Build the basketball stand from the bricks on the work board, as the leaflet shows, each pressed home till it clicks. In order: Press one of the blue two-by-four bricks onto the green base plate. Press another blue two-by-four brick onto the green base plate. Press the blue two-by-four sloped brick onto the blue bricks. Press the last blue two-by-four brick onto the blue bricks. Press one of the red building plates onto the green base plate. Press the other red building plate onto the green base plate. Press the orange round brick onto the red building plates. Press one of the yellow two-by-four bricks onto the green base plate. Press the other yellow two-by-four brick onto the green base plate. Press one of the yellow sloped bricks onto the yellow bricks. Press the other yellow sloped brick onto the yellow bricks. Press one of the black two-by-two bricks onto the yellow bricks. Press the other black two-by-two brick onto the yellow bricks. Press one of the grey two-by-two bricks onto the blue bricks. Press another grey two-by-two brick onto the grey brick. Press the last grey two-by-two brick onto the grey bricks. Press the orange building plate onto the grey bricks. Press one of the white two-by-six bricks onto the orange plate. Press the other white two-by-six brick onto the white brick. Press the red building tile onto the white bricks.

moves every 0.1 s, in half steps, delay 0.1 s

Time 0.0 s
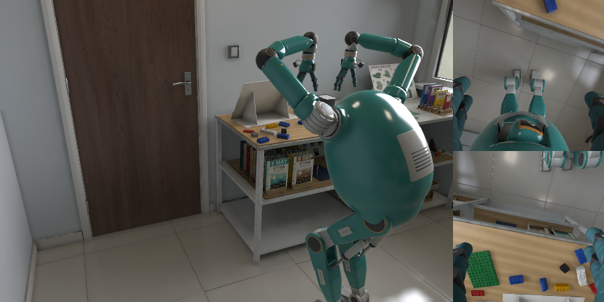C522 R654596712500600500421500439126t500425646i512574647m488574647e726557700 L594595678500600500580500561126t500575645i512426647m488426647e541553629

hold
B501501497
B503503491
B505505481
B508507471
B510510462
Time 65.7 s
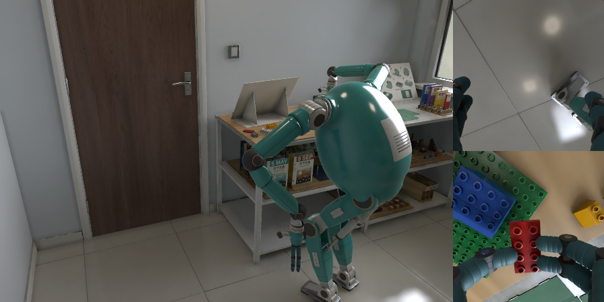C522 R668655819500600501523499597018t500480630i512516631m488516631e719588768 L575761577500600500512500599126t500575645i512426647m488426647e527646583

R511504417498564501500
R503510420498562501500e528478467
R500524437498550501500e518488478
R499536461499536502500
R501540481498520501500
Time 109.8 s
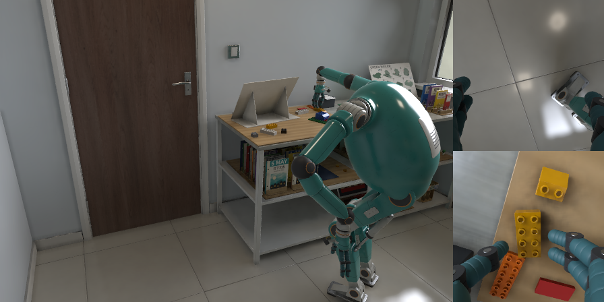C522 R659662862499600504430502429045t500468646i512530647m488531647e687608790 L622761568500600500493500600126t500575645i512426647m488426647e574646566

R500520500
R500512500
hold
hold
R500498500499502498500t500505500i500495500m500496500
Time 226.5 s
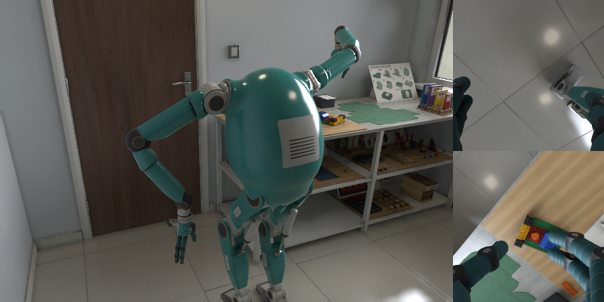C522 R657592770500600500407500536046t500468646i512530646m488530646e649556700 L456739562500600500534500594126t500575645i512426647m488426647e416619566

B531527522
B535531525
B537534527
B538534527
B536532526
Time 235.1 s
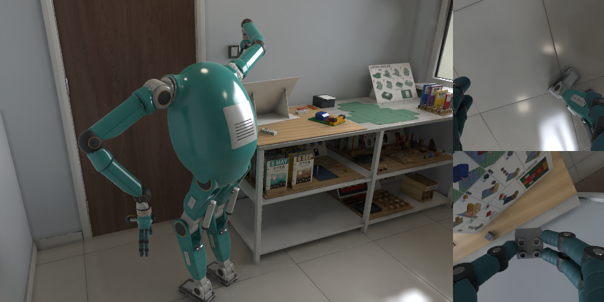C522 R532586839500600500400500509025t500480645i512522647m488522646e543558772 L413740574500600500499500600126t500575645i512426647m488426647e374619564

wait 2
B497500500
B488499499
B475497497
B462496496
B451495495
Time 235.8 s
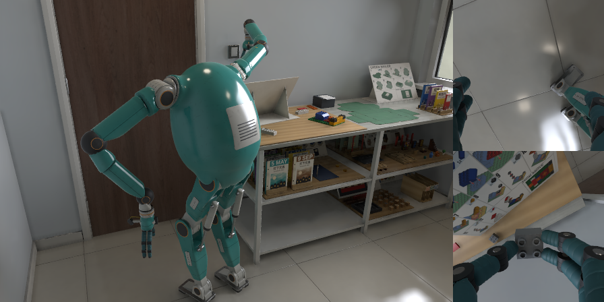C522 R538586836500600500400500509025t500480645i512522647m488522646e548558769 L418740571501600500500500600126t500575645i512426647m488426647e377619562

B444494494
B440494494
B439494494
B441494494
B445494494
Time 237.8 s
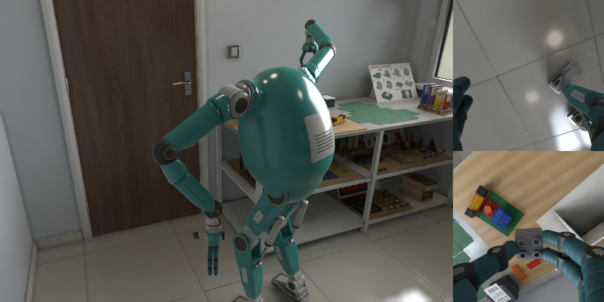C522 R627586803500600500401500516025t500480645i512522647m488522646e630558735 L489740547500600500506500600126t500575645i512426647m488426647e447619539

B474471496
B477474496
B481478497
B486484497
B491490498
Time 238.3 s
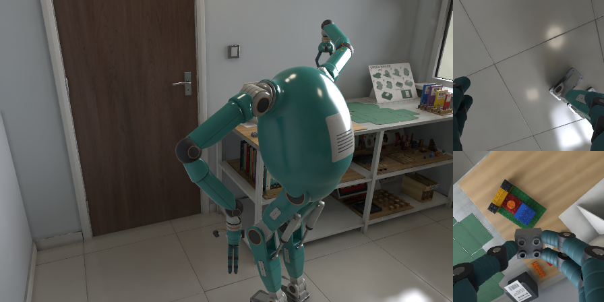C522 R649586803500600500401500517025t500480645i512522646m488522646e653558735 L508740549500600500507500600126t500575645i512426647m488426647e467619542

hold
hold
hold
hold
hold
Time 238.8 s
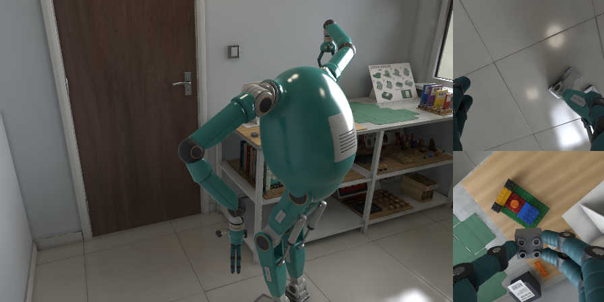C522 R651586803500600500401500517025t500480645i512522646m488522646e657558735 L509740549500600500508500600126t500575645i512426647m488426647e469619542

R502514501500504500500
R499532504500510500500
R500554506500516500500
R501570510502520501500
R502584512502526501500
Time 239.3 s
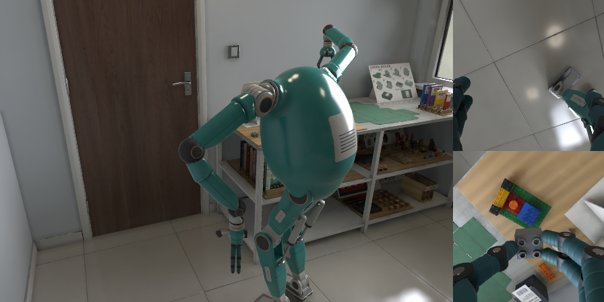C522 R651594804500600500403500526025t500480645i512522646m488522646e658557734 L509740549500600500508500600126t500575645i512426647m488426647e470619542

R500592513501528502500
R500594513501528502500
R500596513502530499500
R500596513502530499500
R500596513502528501500
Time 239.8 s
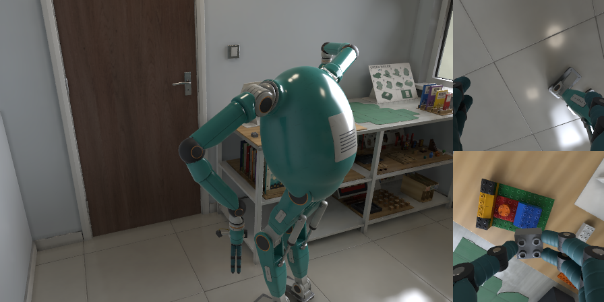C522 R651620808500600501414499551025t500480645i512522646m488522646e660559733 L509740549500600500508500600126t500575645i512426647m488426647e470619542

R500596513502528501500
R500592513502530501500
R498582509501526502500
R500570506500520500500
R501552504502512499500
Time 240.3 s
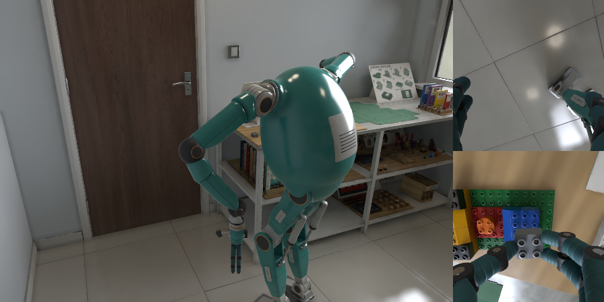C522 R650644812499600502430498572025t500480645i512522646m488522646e658569738 L509740549500600500508500600126t500575645i512426647m488426647e470619542

R500534500
R500516500
hold
hold
hold
R498504501501500498500
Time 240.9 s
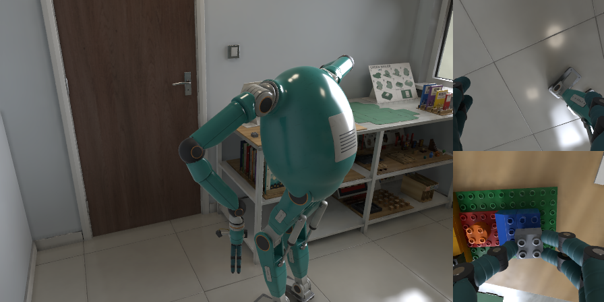C522 R651651812499600503433497574025t500480645i512522646m488522646e657573739 L509740549500600500508500600126t500575645i512426647m488426647e470619542

R498510499503500497500
R498510499
R500508500
hold
hold
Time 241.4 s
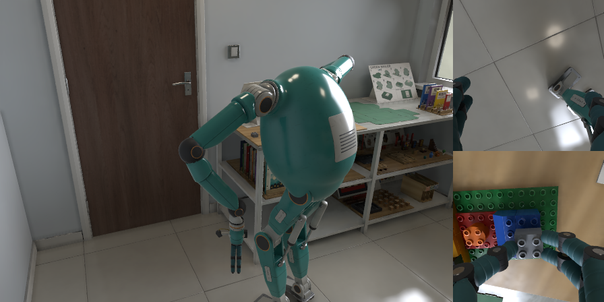C522 R650652812500600504433497574025t500480645i512522646m488522646e658573739 L509740549500600500508500600126t500575645i512426647m488426647e470619542

hold
R500506500
R500510500
R500514500
R500518500
R500522500
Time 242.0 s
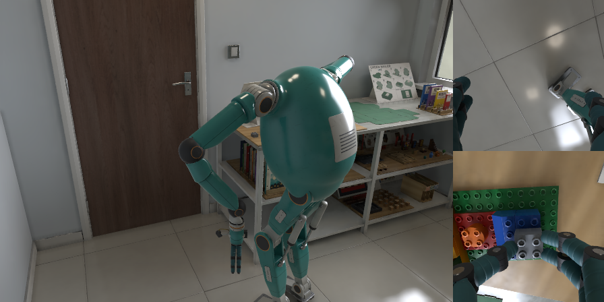C522 R650653812500600505433497574025t500479645i512522646m488522646e658574739 L509740549500600500508500600126t500575645i512426647m488426647e470619542

R500520500
hold
R501520498
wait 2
R500514500t500514495i500488496m500488496
R500508500t500499500i500499500m500499500
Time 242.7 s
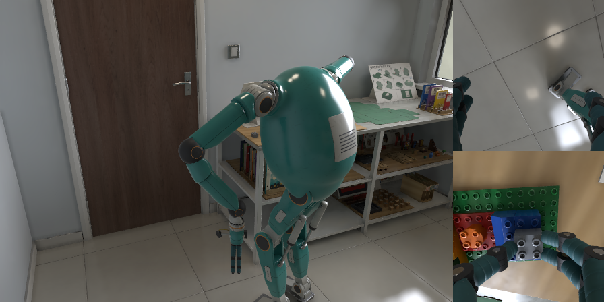C522 R650654812500600505433496574025t500479644i512521646m488521646e658574739 L509740549500600500508500600126t500575645i512426647m488426647e470619542

R500502500t500499500i500501500m500501500
R502498499t500498500i500502500m500502500
R502492499t500497500i500503500m500503500
R499484498t500493500i500507500m500507500
R493466496500502500500t500493500i500507500
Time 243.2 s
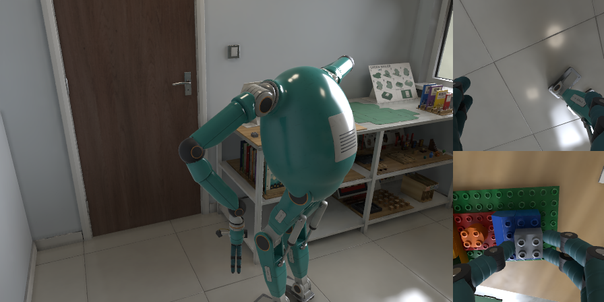C522 R650653812500600504433497574032t500476645i512524646m488524646e658574739 L509740549500600500508500600126t500575645i512426647m488426647e470619542

R482454489i500505500
R457460467500504500500
R431478444500506500500
R415490434498506501500
R410496431498506501500
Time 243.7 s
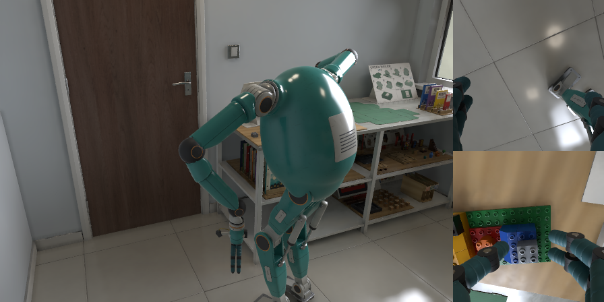C522 R641644805501600504435497576045t500469645i512531646m488530646e660563734 L509740549500600500508500600126t500575645i512426647m488426647e470619542

R407498428499508502500
R407500428499508502500
R407502428498506501500
R407502428498506501500
R407500428498508501500
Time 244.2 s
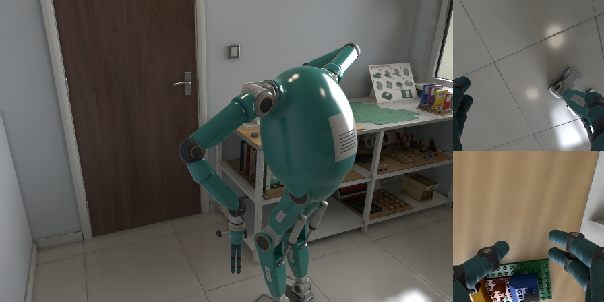C522 R616644785501600503440498580045t500469645i512531646m488530646e661558732 L509740549500600500508500600126t500575645i512426647m488426647e470619542

R407500428499508502500
R407502428499508502500
R407502428498508501500e471544534
R407502428498506501500
R405500428498506501500
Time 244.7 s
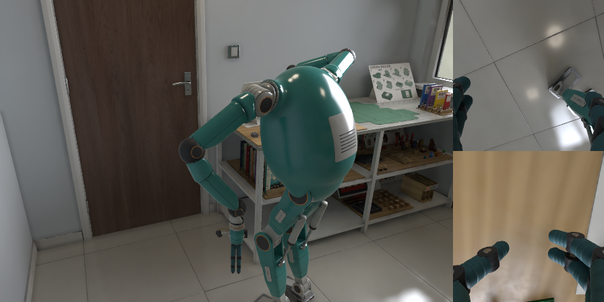C522 R591645765500600502446499584045t500469645i512531646m488530646e657566738 L509740549500600500508500600126t500575645i512426647m488426647e470619542

R407504426498508501500
R407500428501508502500
R407502428498506501500
R407504428498506501500
R407504428500508500500
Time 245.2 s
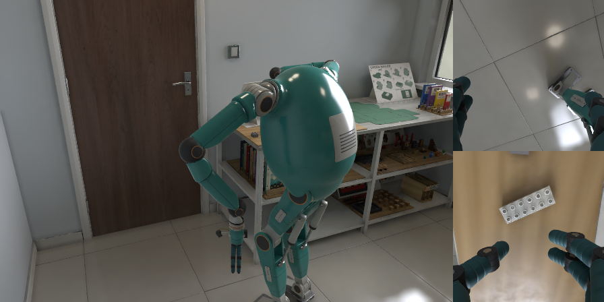C522 R565645745500600501451499587045t500469645i512531646m488530646e639583749 L509740549500600500508500600126t500575645i512426647m488426647e470619542

R409508427498508501500
R420516434498506501500e402538509
R436524448500504500500
R462532470501504502500
R486534489
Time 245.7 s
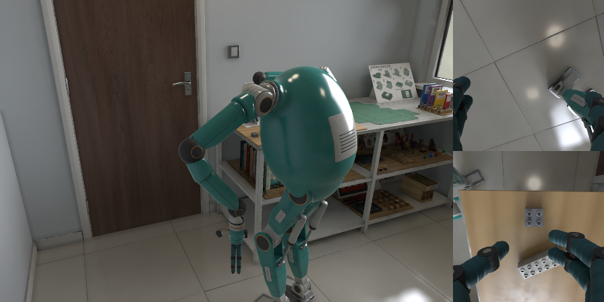C522 R542649728501600500456500590045t500469645i512531646m488530646e612595752 L509740549500600500508500600126t500575645i512426647m488426647e470619542

R499524498498500501500
R502508499
hold
hold
R495518512500502500500
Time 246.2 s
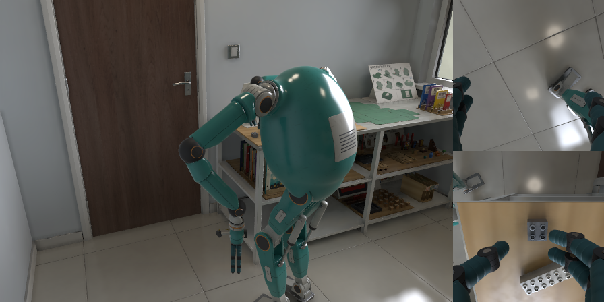C522 R540654726500600500457500590045t500469645i512531646m488530646e610598752 L509740549500600500508500600126t500575645i512426647m488426647e470619542

R492538521500506500500
R493546517
R495542506
R499534502
R500524500
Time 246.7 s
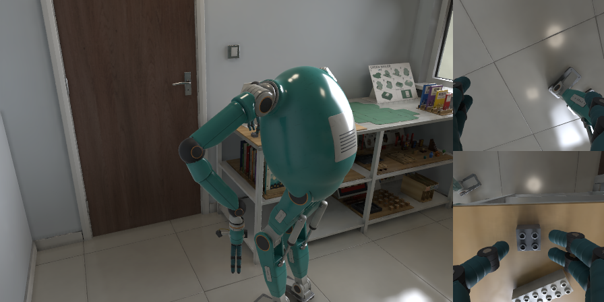C522 R539662730500600500460500591045t500469645i512531646m488530646e610603751 L509740549500600500508500600126t500575645i512426647m488426647e470619542

R500512500
R500504500500502500500
hold
hold
Rt500504500i500496500m500496500
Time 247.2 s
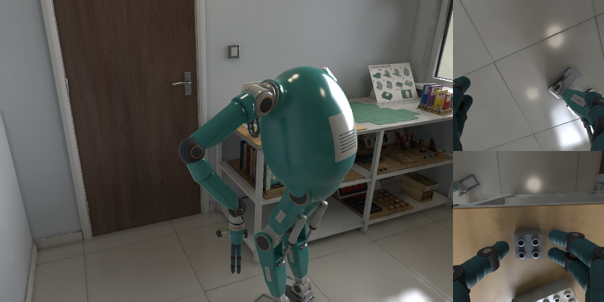C522 R539666730500600500460500592045t500469645i512531646m488530646e610604750 L509740549500600500508500600126t500575645i512426647m488426647e470619542

R501500502
Ri500496500m500496500
Rt500504500i500496500m500496500
Ri500496500m500496500
Rt500504500i500496500m500496500
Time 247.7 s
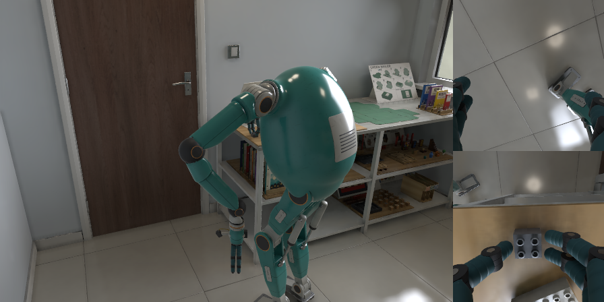C522 R539666730500600500460500592034t500474645i512526646m488525646e610604750 L509740549500600500508500600126t500575645i512426647m488426647e470619542

Rt500503500i500496500m500496500
Rt500504500i500496500m500496500
Rt500499500i500499500m500501500
R500498500t500510497i500493498m500493498
R500488500t500521492i500485495m500484495
R502476501t500528487i500478492m500478492
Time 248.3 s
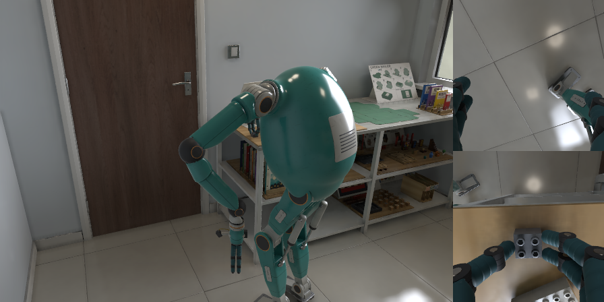C522 R539665730500600500460500592029t500477645i512522646m488522646e610604750 L509740549500600500508500600126t500575645i512426647m488426647e470619542

R511460509500498500500
R527452521t500527487i500477491m500477491
R554458542500496500500
R579470560500492500500
R589478567500492500500
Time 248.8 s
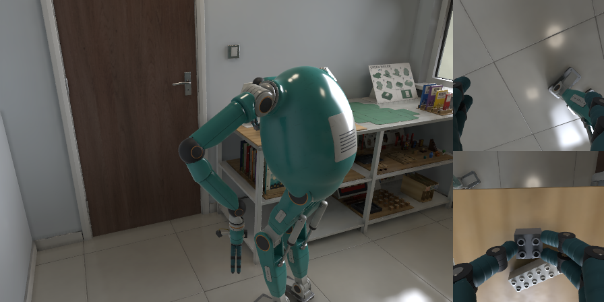C522 R545656735500600500458500591025t500479644i512521646m488521646e618597752 L509740549500600500508500600126t500575645i512426647m488426647e470619542

R592482568500492500500
R592484570500492500500e596434477
R592486568499492498500e586430472
R592486568499492498500
R592486568500492500500
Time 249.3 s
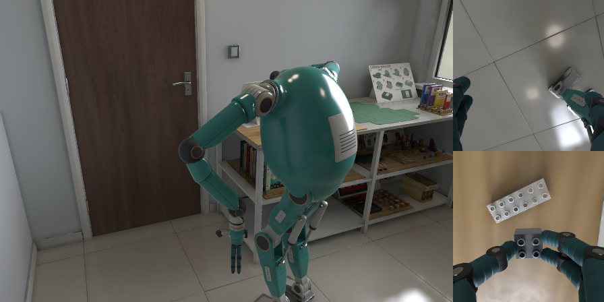C522 R571650753500600500451500587025t500479644i512521646m488521646e644581747 L509740549500600500508500600126t500575645i512426647m488426647e470619542

R592486570502492499500
R592486568502492499500
R592486568499492498500
R594486568499492498500
R592488568500492500500
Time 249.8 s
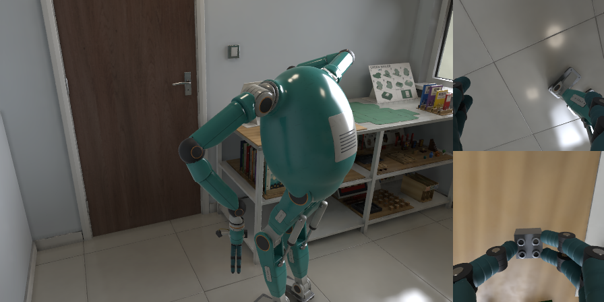C522 R596646772500600501445499584025t500479644i512521646m488521646e658565737 L509740549500600500508500600126t500575645i512426647m488426647e470619542

R592488568500492500500
R594486568502492499500
R594486568502492499500
R592486568499492498500
R592488568499492498500
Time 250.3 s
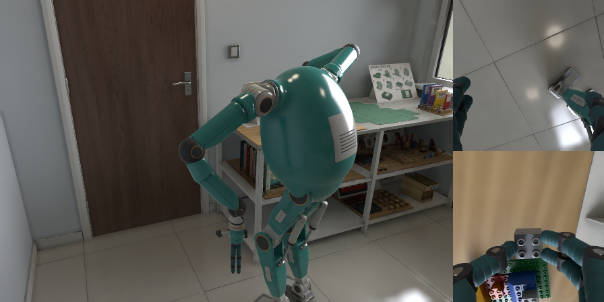C522 R621642791499600502439498579025t500479644i512521646m488521646e661558732 L509740549500600500508500600126t500575645i512426647m488426647e470619542

R591492567500492500500
R589496565502492499500
R581504559502494499500
R563512548501494498500
R535524527
